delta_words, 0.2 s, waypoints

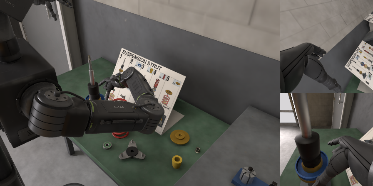R -181 677 916, -60 77 -22, -40 -5 91, 75, tips 9 -20 99, 19 97 101, 6 38 53, -8 36 47, -18 35 43. L -377 373 1167, 59 81 -8, -81 57 -13, 81, tips 13 10 103, 18 -89 104, 3 -90 105, -11 -90 102, -24 -88 86. Base. Camera 835, 0 59 80, 100 0 0

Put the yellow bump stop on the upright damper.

R right 35 up 41 away 15 open 1t500500500i500503498m500499501r500500500l500500500 L right 0 tipleft 1 B500501500
